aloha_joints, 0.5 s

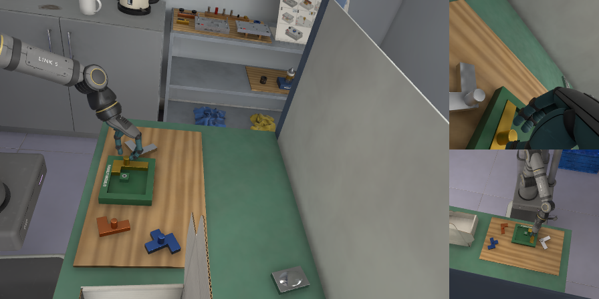R joints -23 -3 4 123 -43 49 70, 422 85 73, -8 -15 -99, 93 -36 -3, 20, tips 12 22 104, 20 54 106, 4 56 105. Torso joints 424. Camera 471 -629 739, 22 73 -65, 97 -14 18
[-0.398, -0.052, 0.066, 2.144, -0.750, 0.855, 1.222, 0.25, 0.012, 0.022, 0.104, 0.020, 0.054, 0.106, 0.004, 0.056, 0.105, 0.424]

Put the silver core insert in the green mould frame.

[-0.437, 0.056, 0.113, 1.964, -0.733, 1.006, 1.481, 0.31, 0.012, 0.020, 0.104, 0.020, 0.058, 0.106, 0.005, 0.058, 0.105, 0.424]
